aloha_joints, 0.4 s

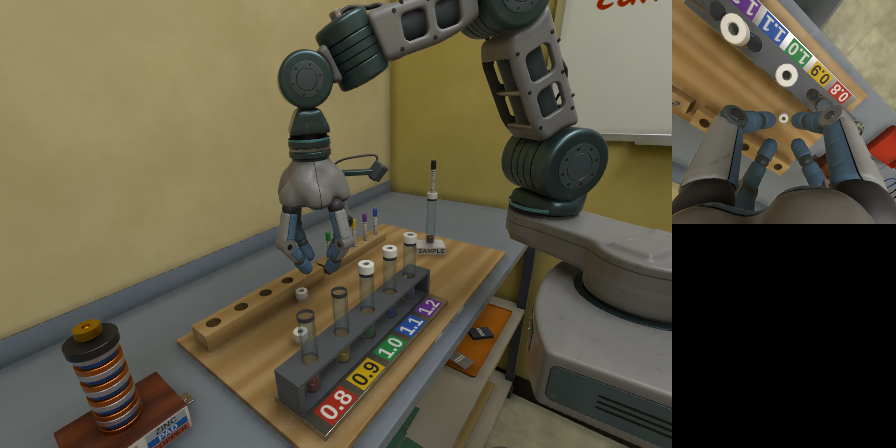R joints 29 -78 20 96 0 64 -33, 465 218 180, 0 0 -100, 13 99 0, 36, tips 0 -28 157, 27 0 157, 0 27 157, -27 0 157. Torso joints 588. Base. Camera 131 575 424, 59 -72 -36, -78 -62 -6
[0.508, -1.363, 0.350, 1.671, 0.000, 1.125, -0.582, 0.22, 0.000, -0.028, 0.157, 0.027, 0.000, 0.157, 0.000, 0.027, 0.157, -0.027, 0.000, 0.157, 0.588, 0.000, 0.000, 0.000]

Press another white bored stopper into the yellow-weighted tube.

[0.547, -1.389, 0.482, 1.612, -0.011, 1.047, -0.862, 0.23, 0.000, -0.028, 0.157, 0.027, 0.000, 0.158, 0.000, 0.028, 0.157, -0.028, 0.000, 0.157, 0.592, 0.000, 0.000, 0.000]
